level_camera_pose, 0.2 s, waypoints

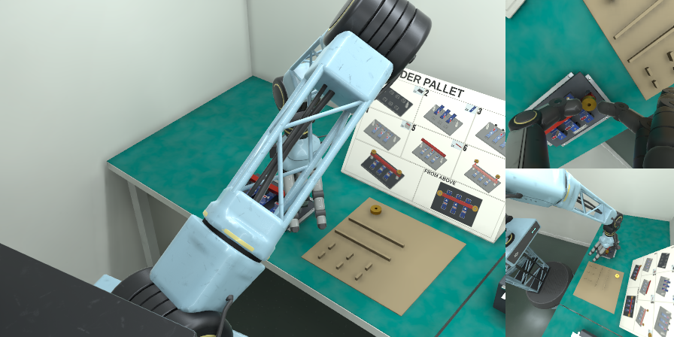R 48 967 1153, 0 100 -4, 10 -4 -99, 23, tips 0 -24 158, 30 122 159, 0 22 160, -30 123 158. Camera 1022, -4 61 79, 100 6 0
R512742538500600496510496401023t500500500i500500500m500500500r500500500

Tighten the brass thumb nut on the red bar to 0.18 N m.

Ri500503497r500502498
